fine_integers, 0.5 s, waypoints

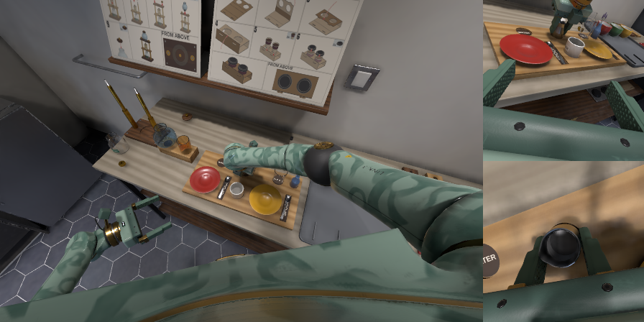R 507 -105 41, 31 -24 -92, -61 -79 0, 38. L 344 216 119, 41 -89 -19, -89 -43 12, 110. Base. Camera 89 -12 724, 56 -10 -82, -17 -98 0
50730,-10474,4095,28003,-9453,5697,3824,34383,21611,11930,17220,-9686,13130,11000,0,0,0

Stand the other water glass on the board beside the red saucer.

50720,-10341,4415,27999,-9459,5695,5524,34369,21590,11939,17220,-9689,13132,11000,7,-10,5
